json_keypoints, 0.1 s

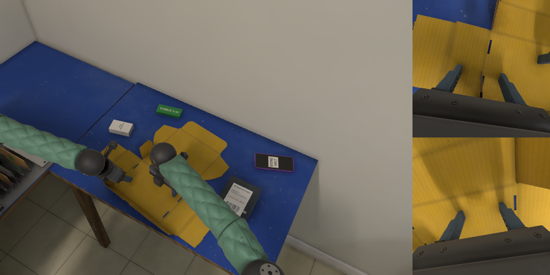R 736 -2 15, 1 0 -100, -4 -100 0, 70. L 681 170 24, 47 -2 -88, -5 -100 0, 75. Base. Camera 247 -460 1154, 53 33 -78, 57 -82 5
{"right": {"points": [735.3, -2.1, 134.8, 738.0, 42.9, 14.8, 734.5, -46.9, 14.8]}, "left": {"points": [624.3, 172.9, 129.2, 678.8, 122.9, 23.5, 683.6, 217.8, 23.7]}, "base": [0.0, 0.0, 0.000]}

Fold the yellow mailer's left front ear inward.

{"right": {"points": [733.5, -2.8, 121.4, 734.7, 42.5, 1.5, 732.0, -47.4, 1.2]}, "left": {"points": [639.8, 169.1, 126.7, 694.5, 119.1, 21.0, 699.2, 214.0, 21.3]}}
